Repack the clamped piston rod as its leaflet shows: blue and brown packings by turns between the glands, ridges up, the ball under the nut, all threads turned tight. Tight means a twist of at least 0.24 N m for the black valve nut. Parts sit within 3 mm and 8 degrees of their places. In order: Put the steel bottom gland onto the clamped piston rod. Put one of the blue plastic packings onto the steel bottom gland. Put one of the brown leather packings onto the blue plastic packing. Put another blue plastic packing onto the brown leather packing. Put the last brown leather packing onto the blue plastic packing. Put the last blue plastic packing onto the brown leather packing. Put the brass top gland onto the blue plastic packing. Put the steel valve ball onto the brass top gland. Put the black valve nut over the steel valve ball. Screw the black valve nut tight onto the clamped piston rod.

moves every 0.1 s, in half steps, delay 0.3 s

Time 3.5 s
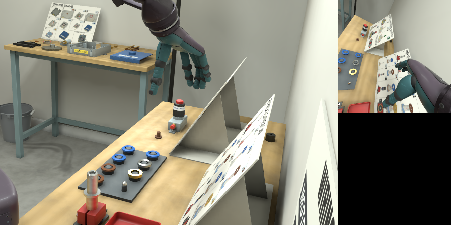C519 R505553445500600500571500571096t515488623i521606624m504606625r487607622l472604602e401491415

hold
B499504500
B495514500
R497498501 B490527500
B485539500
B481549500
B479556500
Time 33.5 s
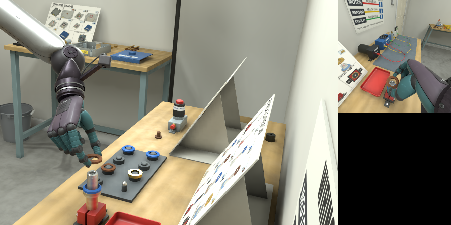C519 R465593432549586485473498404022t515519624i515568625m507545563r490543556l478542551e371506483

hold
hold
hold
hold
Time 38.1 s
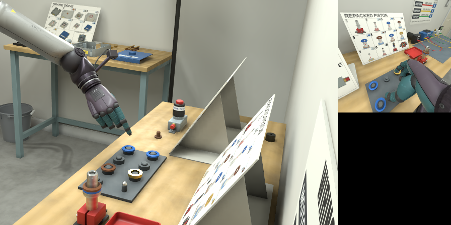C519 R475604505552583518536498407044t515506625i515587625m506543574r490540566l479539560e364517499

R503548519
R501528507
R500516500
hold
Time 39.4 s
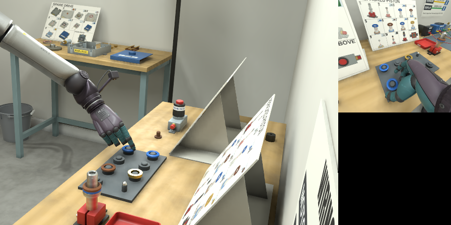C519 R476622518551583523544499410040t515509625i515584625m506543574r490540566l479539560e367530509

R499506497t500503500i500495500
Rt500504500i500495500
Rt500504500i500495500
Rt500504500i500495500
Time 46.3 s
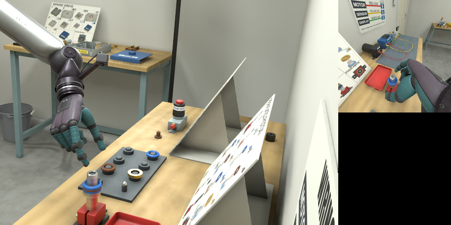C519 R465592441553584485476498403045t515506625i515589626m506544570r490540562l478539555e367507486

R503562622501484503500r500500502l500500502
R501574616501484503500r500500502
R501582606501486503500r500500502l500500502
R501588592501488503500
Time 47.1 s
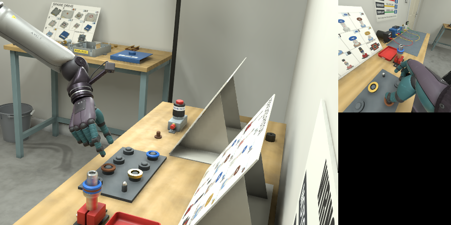C519 R466608480552585493491498400044t515506625i515587625m506543574r490540566l479539559e365518500

R499532506
hold
hold
R501502498
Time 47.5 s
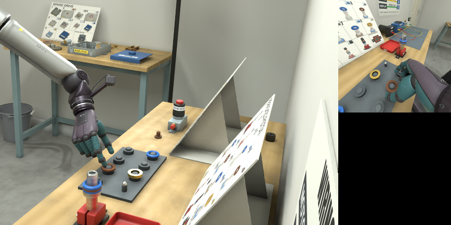C519 R465619485552585494492498400044t515506625i515587625m506543574r490540566l479539559e367525506

hold
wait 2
R499510497t500504500i500495500
R501522498
R501528498
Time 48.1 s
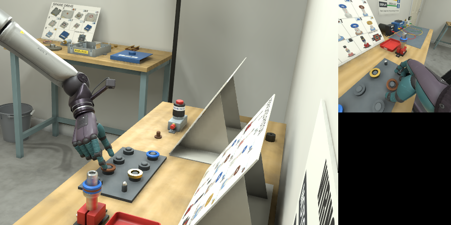C519 R466620486552585495493498400044t515506625i515587625m506543574r490540566l479539559e368526506

R501526498t500503500i500495500
R500520496t500503500i500495500
R500512496t500503500i500495500
Rt500503500i500495500
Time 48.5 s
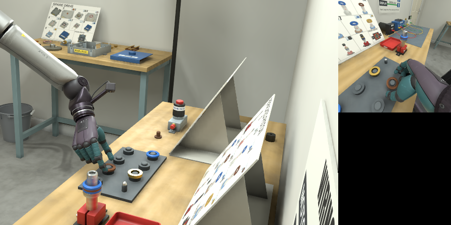C519 R466623486552585495493498400038t515510625i515582625m506543574r490540566l479539559e369528508

R501502498t500504500i500495500
Rt500504500i500495500
Rt500504500i500495500
Rt500504500i500495500
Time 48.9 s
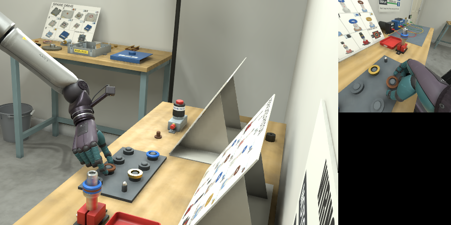C519 R466626486552585495493498400032t515513625i515576625m506543574r490540566l479539559e369529509

Rt500505500i500494500
Rt500505500i500494500
Rt500501500i500498500
Rt501505499i501495499r500500499l500500499
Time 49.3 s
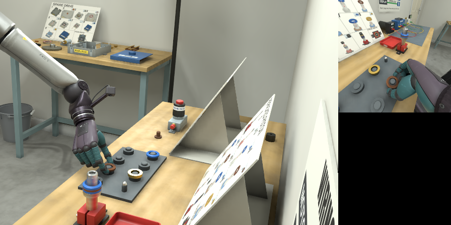C519 R466626486552585495493498400024t515518625i515571626m506543574r490540566l479539559e369529509

Rt501510498i501490497m500500497r500500497l501500497
Rt501511498
Rt500512498i501489497m500500497r500500497
R499490497m500500497r500500497l501501497
R499474497m500500497
R499450493t501511498m500500497r500500497
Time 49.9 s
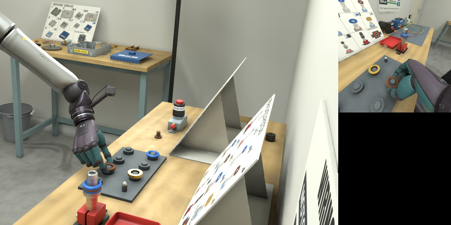C519 R466626486552585495493498400021t515519624i515568625m506543571r490540563l479539557e369529509

R500424485500504500500m500500497r500500497l500500498
R500404470500506500500
R500392452500510500500m500500497r500501497l500500498
R499392428500512500500e486434439
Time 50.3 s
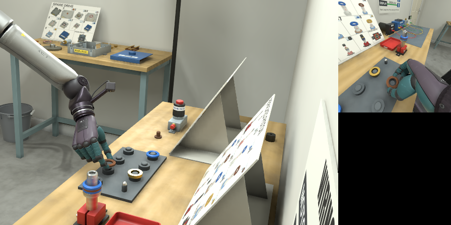C519 R466621485552585495493498400021t515519624i515568625m506543568r490540560l479540554e368527507

R498398407500514500500
R498412392500514500500m500501498r499501499l500501499
R498424381500514500500
R497440374500516500500
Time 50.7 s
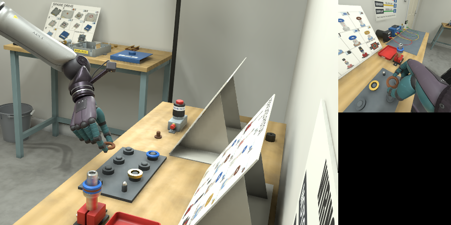C519 R466605478552585492488498401021t515519624i515568625m506544565r491541557l479540552e366518500

R496452367500516500500m500501499r500502499l500501499
R496468367500514500500
R496484367498512499500
R496502380498510499500
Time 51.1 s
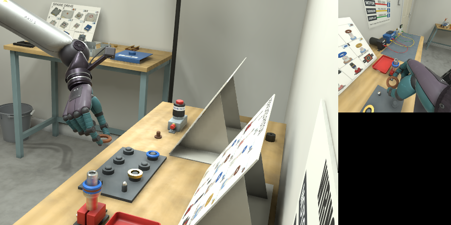C519 R465593459551585488480499402022t515519624i515568625m506545563r490542556l479541551e365509490

R497518398
R497528424500504500500
R496532450
R497528472
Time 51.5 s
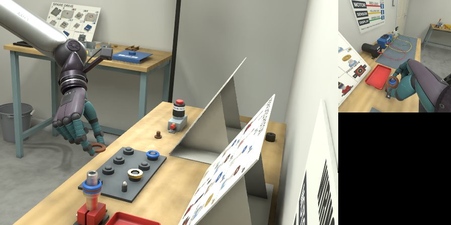C519 R465590439550585485473498404022t515519624i515568625m506545562r490543556l478542550e367506485

R499520488
hold
R499504497
hold
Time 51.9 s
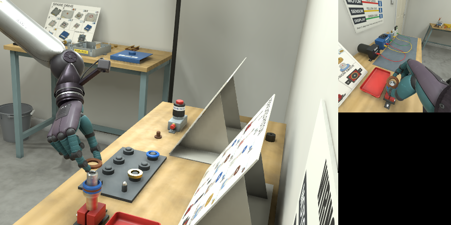C519 R465595431550585484472498404022t515519624i515568625m506545562r490543556l478542550e371507485

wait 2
R501504498e505498498
R501508498e507500499
R501514498
R499516497
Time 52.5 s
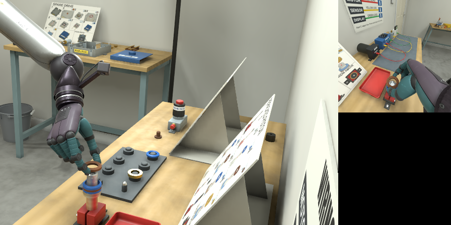C519 R465596431550585484472498404022t515519624i515568625m506545562r490543556l478542550e372507486

R499518497
R499520497
R499526497
R499532497
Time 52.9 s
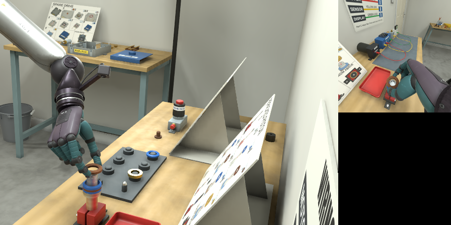C519 R465598431550585484472498404022t515519624i515568625m506545562r490543556l478542550e373508486

R499534497
R499532497
R499522497
hold
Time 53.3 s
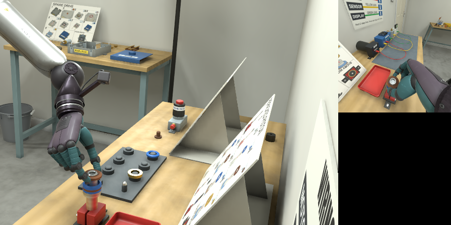C519 R465602431550585484472498404022t515520624i515568625m506545562r490543556l478542550e375510488

hold
hold
hold
Rt500506499i501495499
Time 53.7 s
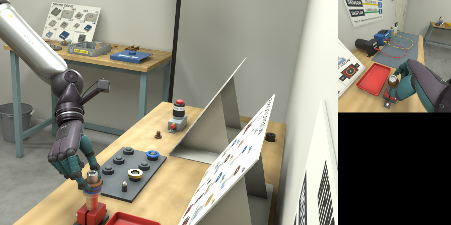C519 R465606431550585484472498404022t515520624i515568625m506545562r490543556l478542550e377512490

R500496500t499500500i500500501
R500480500t500498500i500502500
R502460505t500496500i500504500
R507434518500496500500t500490500i500512499m500499503r500499502l500499501
R515418540500492500500t500487500i500520499m500499506r500496504l500499503
R526418569500484500500t500491500i500515500r500499505l501498506e458470471
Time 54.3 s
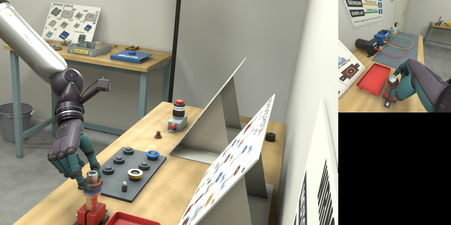C519 R465605431550585484472498404025t515518624i515570626m506545562r490543556l478542550e377512490

R537430595499478497500i500507500m500500506r500499503l501498506e467480481
R545454616499472497500m500500506r500501505l500499502
R549474627500466496500l500500502
R551496632500464496500i500499500m500499503l500500502
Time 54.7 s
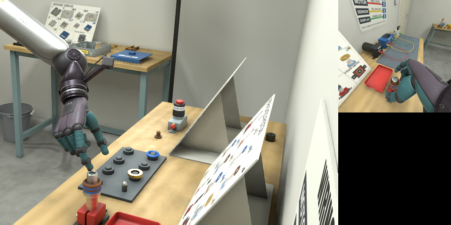C519 R468593438551585487477498403045t515507624i515589625m506544568r490541560l479540555e371507486

R553510633502460496500r500500502l500500503
R551524632501460498500m500500501
R552532630501458498500r500499501l501500501
R549542627502458496500r500499501
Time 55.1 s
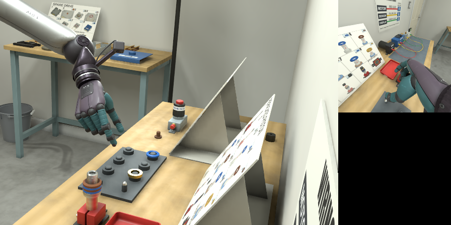C519 R476589459554584496495498400045t515506624i515588625m506544574r490541564l478539558e368507486

R550550625502460496500
R549560622502460496500
R548568620502464496500
R543576611502466496500e539556541
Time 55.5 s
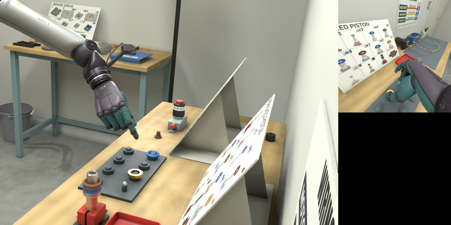C519 R484594481555583508518498402044t515506624i515587625m506544574r490541566l479539559e370512492

R539580598503472499500e541560540
R532582580503478499500e538560537
R523578561
R513566539
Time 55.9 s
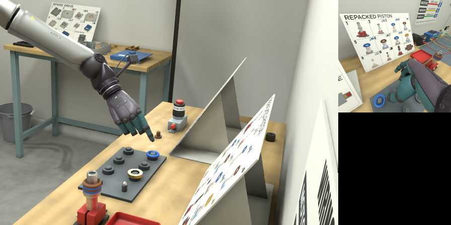C519 R491605500553583519536498407044t515506624i515587625m506544574r490540566l479539559e375520499

R506550520
R504532506
R502518501
hold
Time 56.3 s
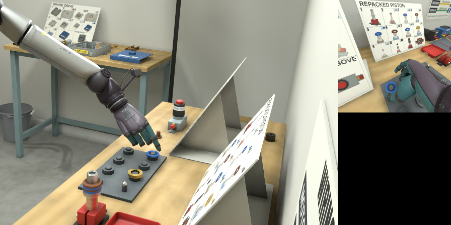C519 R495617510552582523543498410044t515506624i515587625m506544574r490540566l479539559e381529505

hold
hold
hold
R500510500t500505500i500495500
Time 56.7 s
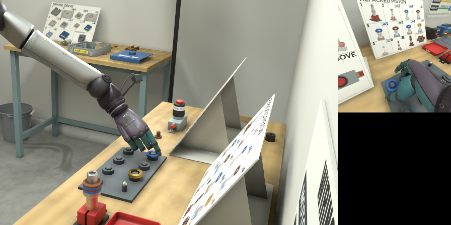C519 R496620511552582524543499410044t515506624i515587625m506544574r490540566l479539559e382532507

R500522500
R500528500i500495500
R500526500t500504500i500495500
R499518497t500504500i500495500
R499512497i500495500
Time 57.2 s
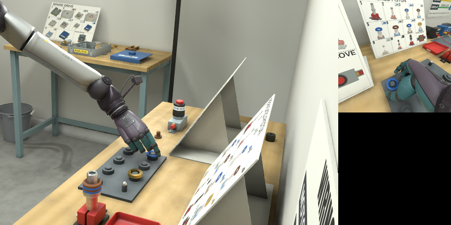C519 R496622511552582524543499410038t515510624i515583625m506544574r490540566l479539559e382533508

R499506497t500504500i500495500
Rt500504500i500495500
Rt500504500i500495500
Rt500504500i500495500
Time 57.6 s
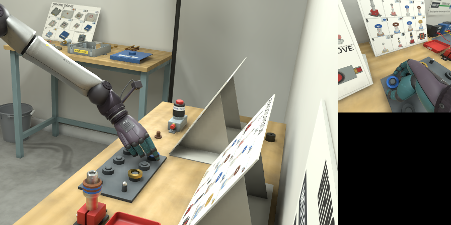C519 R496626511552582524543499410032t515514624i515578625m506544574r490540566l479539559e382536509

Rt500504500i500495500
Rt500504500i500495500
Rt500504500i500495500
Ri500496499
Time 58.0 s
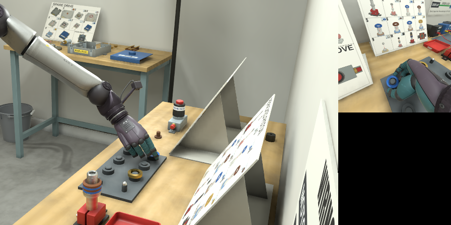C519 R496626511552582524543499410024t515518624i515572625m506544574r490540566l479539559e382536509

Rt501508499i501493498m500500497r500500498l500500498
Rt501510498i501491497r500500497
R499490497i501491498m500500497l501500497
R499474497t501511498i501490498m500500497r500500497
R498448490500502500500m500500497r500500497l501501497
